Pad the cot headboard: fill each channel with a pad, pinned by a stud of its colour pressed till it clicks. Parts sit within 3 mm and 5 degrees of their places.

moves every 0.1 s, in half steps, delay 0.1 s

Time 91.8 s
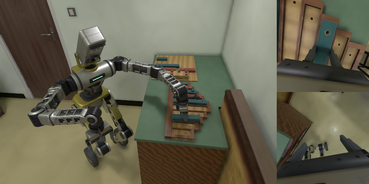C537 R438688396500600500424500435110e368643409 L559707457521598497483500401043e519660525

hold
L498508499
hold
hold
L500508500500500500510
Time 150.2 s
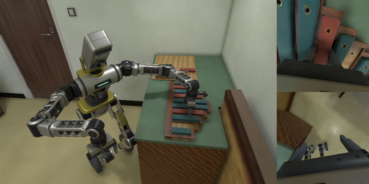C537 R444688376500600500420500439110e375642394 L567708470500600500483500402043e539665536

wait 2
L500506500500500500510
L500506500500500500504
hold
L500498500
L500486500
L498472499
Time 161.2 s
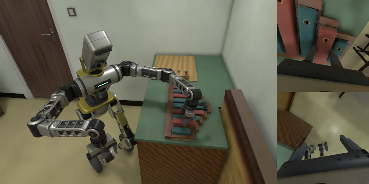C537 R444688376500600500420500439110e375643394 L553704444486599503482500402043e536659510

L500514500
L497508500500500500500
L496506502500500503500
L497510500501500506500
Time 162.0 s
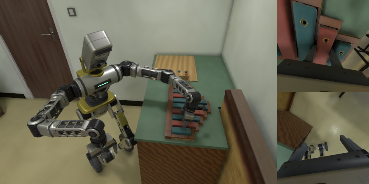C537 R444688376500600500420500439110e375643394 L553708444483598503482500402043e536660509

L500506500500500500510
L500506500500500500504
hold
L500496500
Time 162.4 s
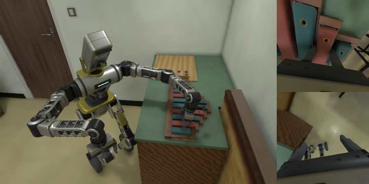C537 R444688376500600500420500439110e375643394 L553708444483598503482500402047e536661509

L500482500
L498470499
L500462503
L506446521
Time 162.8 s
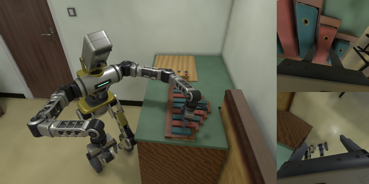C537 R444688376500600500420500439110e375643394 L552703444483598503482500402047e536658509

L511438546
L517452574500498497500
L522474593
L524490606500500497500
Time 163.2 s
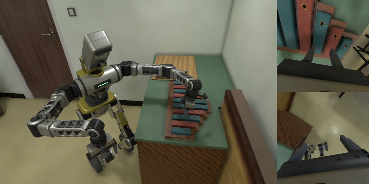C537 R444688376500600500420500439110e375643394 L556693458485599502483500401047e539655523

L526498607500500497500
L526502607500500497500
L526500607500500497500
L526500607501500496500
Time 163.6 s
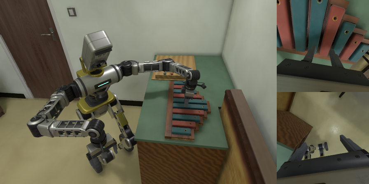C537 R444688376500600500420500439110e375643394 L561693481487599502483499401047e540656544

L526500607501500496500
L524500606500500497500
L524500606500500497500
L526500607500500497500
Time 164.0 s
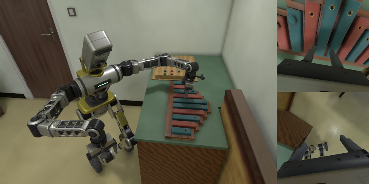C537 R444688376500600500420500439110e375643394 L567693504490600501483500401047e535655563

L526500607501500496500
L526500607501500496500
L526500607501500496500
L526500607498498496500
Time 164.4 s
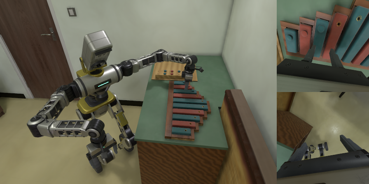C537 R444688376500600500420500439110e375643394 L572693527493600501483500401047e527653577

L526500607
L526502607501500496500
L524502606501500496500
L523500607501500496500
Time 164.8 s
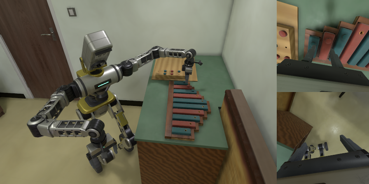C537 R444688376500600500420500439110e375643394 L578693550496600501483500401047e519650586

L524500606499500494500e477498525
L525500599e480504517
L523502589500500497500
L517508574500500497500
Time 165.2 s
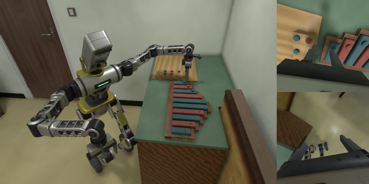C537 R444688376500600500420500439110e375643394 L583693571498600500483500401047e515650590

L512512557
L509516539
L506516521501500498500
L504510508
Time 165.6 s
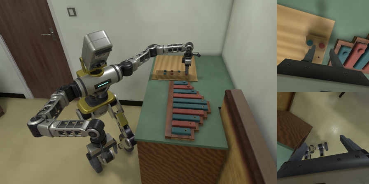C537 R444688376500600500420500439110e375643394 L585696580500600500483500401047e514650591

L500504503
L500502500
hold
hold
L500510497500498500490
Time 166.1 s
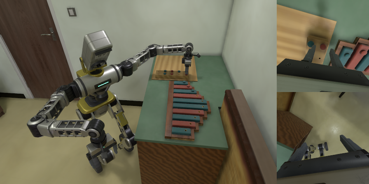C537 R444688376500600500420500439110e375643394 L585697580500600500483500401047e514649591

L500518497
L498520499
L500518500
L500514500
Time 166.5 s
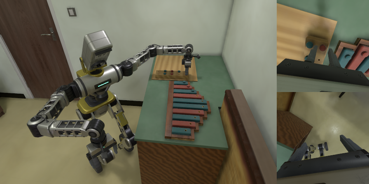C537 R444688376500600500420500439110e375643394 L585700580500600500484500401037e514650592

L501510498
hold
hold
hold
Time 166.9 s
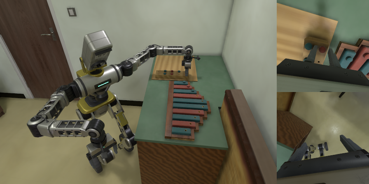C537 R444688376500600500420500439110e375643394 L585702580500600500484500401037e514650591

L500500500500500500463
hold
hold
hold
L500492500
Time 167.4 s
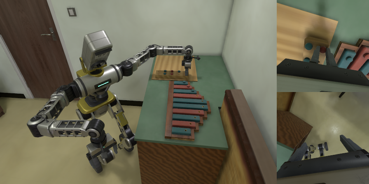C537 R444688376500600500420500439110e375643394 L585702580500600500484500401020e514650591

L500478500
L500460500
L500444500
L501440483
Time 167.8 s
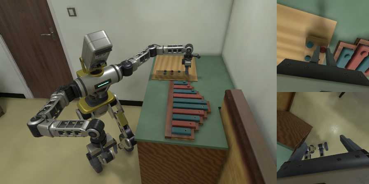C537 R444688376500600500420500439110e375643394 L585696580500600500484500401020e514649591

L502450450
L507468420502502501500
L506486401
L508498393500502500500
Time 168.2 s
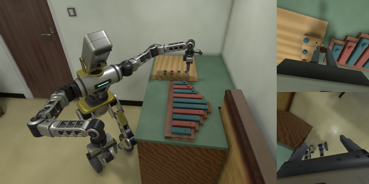C537 R444688376500600500420500439110e375643394 L586687567500600500483500401020e520650586

L508500390
L508500390498502499500
L508500393500502500500
L508500393500504500500
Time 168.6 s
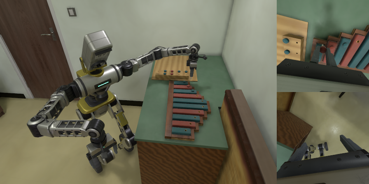C537 R444688376500600500420500439110e375643394 L587687544500600500482500402020e528652576

L508500390e538510435
Re500498500 L507502394e534504434
L508504403500502500500e530504436
L508508418e524504442
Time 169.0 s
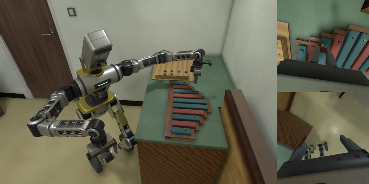C537 R444688376500600500420500439110e375642394 L589687522500600500481500402020e535654562

L505514434
L503518456498500499500
L502520473
L502516488
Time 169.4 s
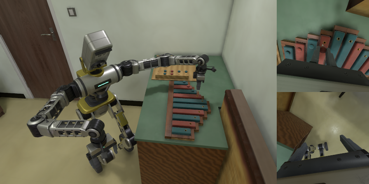C537 R444688376500600500420500439110e375642394 L590690509500600500480500402020e538655555

hold
L500502500
hold
L500502500
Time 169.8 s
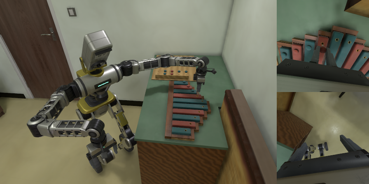C537 R444688376500600500420500439110e375642394 L590692508500600500480500402020e538655554

hold
hold
hold
L499506502
L499514502502502501500
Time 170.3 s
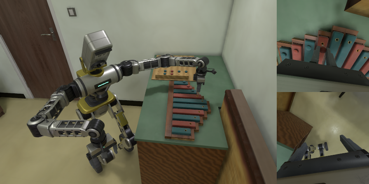C537 R444688376500600500420500439110e375643394 L590692508500600500480500402020e538655555

L499522502
L500524500
L500516500
L500506500
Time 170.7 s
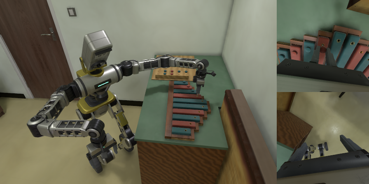C537 R444688376500600500420500439110e375643394 L590696509500600501479500402020e537656555

hold
L500500500
L500502500
L500514500
L500526500
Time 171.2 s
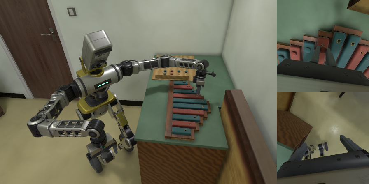C537 R444688376500600500420500439110e375643394 L590698509500600501479500402020e537657555

L500530500
L500528500
L500524500
L500520500
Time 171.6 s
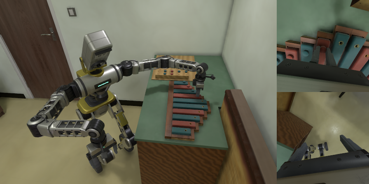C537 R444688376500600500420500439110e375643394 L590703508500600500479500402020e537658556

L500520500
L500526500500500500500
hold
hold
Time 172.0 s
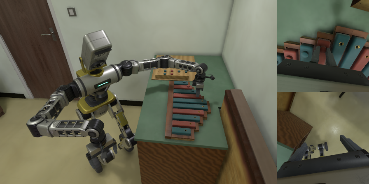C537 R444688377500600500420500439110e375642394 L590704508501600499479499402020e537658557

hold
L500508500
L500496500
L500492500
hold
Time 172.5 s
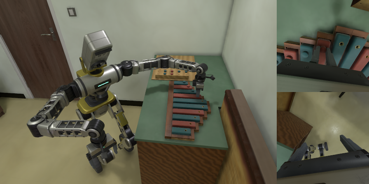C537 R444688376500600500420500439110e375643394 L590704508500600500479500402020e537658556

hold
hold
L500492500501500498517
hold
hold
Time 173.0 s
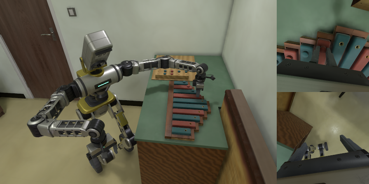C537 R444688376500600500420500439110e375642394 L590703508500600500479500402037e537658556

hold
L499500502
L497488500
L499474504
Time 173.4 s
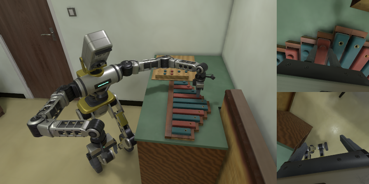C537 R444688376500600500420500439110e375643394 L590702509500600500479500402037e537658556

L494458529
L489452561
L481466588
L477486603
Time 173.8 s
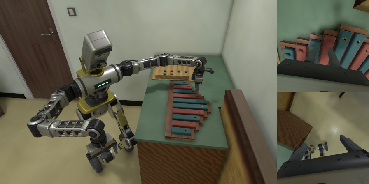C537 R444688376500600500420500439110e375643394 L588693520501600500479500402037e534655565

L476498610
L477500613
L477500613500498503500
L476500610
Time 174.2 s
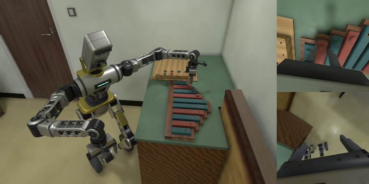C537 R444688376500600500420500439110e375643394 L583693544500600500480500402037e523650582

L476500610e446484556
L478500611e441488552
L478500611e445490545
L476500610e444488539
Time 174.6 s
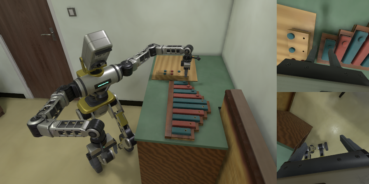C537 R444688376500600500420500439110e375642394 L578693567500600500480500402037e511647593

L479502604500498500500e453492531
L481502596e458494525
L483508580e466496519
L486512564e476502514
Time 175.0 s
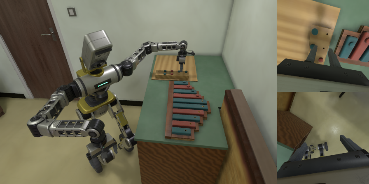C537 R444688376500600500420500439110e375642394 L573694588500600500481500402037e503646599

L492516540e486502507
L496516523
L498510509
L499504502
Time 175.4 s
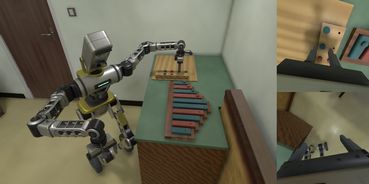C537 R444688376500600500420500439110e375643394 L572697594500600500481500402037e501646600

L500502500
L500502500
hold
hold
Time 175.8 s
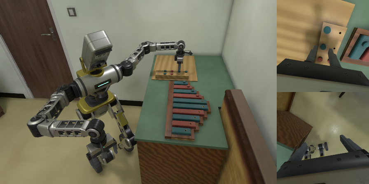C537 R444688376500600500420500439110e375643394 L572697594500600500481500402037e501646600

hold
L500508500
L498518499
L500522497
L500518500
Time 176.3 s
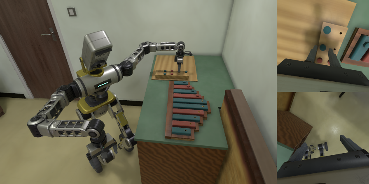C537 R444688376500600500420500439110e375643394 L572700593500600500481500402037e500646600

L500514500
L500508500
L500504500
hold
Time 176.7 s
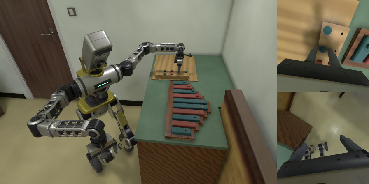C537 R444688376500600500420500439110e375643394 L572702594500600500481500402037e500647600

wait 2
L500500500501500498463
hold
L500500500500500500500
hold
